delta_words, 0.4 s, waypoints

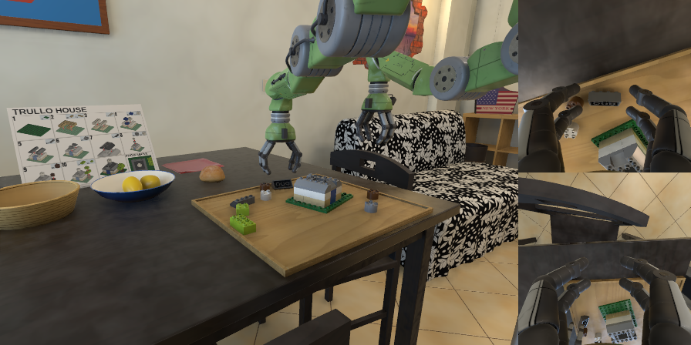R 387 151 999, 0 100 0, 54 0 -84, 45, tips 18 -31 147, 18 30 147, -18 30 147, -18 -30 146. L 65 236 935, 0 100 -1, 97 0 25, 71, tips 19 43 147, 18 -44 147, -18 -42 146, -18 43 147. Base. Camera 303, 0 26 97, 100 1 0

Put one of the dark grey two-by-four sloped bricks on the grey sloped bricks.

R right 0 close 1t500500500i500500500m500500500r500500500 L right 1 down 7 near 1 tipaway 1 close 1t500499500i500500500m500500500r500500500
